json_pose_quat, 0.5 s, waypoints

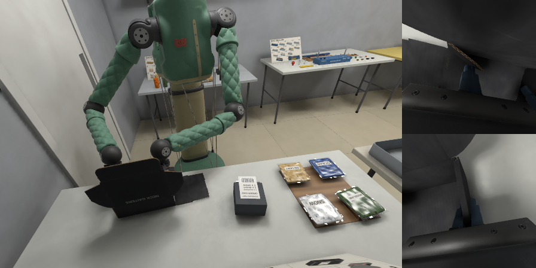R 676 -507 28, 56 -5 -83, -9 -100 0, 9. L 721 -317 43, 36 -19 -91, -9 -98 17, 0. Base. Camera 1260 -243 709, -80 19 -58, 28 96 -8
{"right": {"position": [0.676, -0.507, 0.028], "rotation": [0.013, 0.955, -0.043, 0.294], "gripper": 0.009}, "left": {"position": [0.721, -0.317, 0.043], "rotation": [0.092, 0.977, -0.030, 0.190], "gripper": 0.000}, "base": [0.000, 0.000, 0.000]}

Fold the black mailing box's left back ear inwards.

{"right": {"position": [0.672, -0.506, 0.022], "rotation": [0.013, 0.952, -0.047, 0.302], "gripper": 0.000}, "left": {"position": [0.667, -0.262, 0.115], "rotation": [0.072, 0.984, -0.036, 0.159]}}
